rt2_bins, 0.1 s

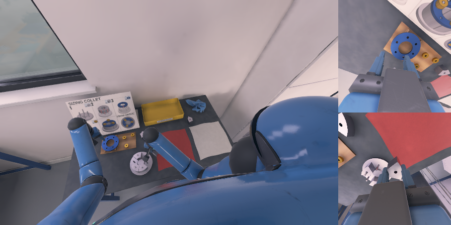R 358 -46 129, 0 -1 -100, -52 -85 1, 37. L 563 280 117, 1 0 -100, 24 -97 0, 54. Base. Camera 98 -28 876, 54 -22 -81, -38 -92 0

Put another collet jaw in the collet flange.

0 124 144 128 128 128 134 255 128 128 128 128 128 128 109 128 128 128
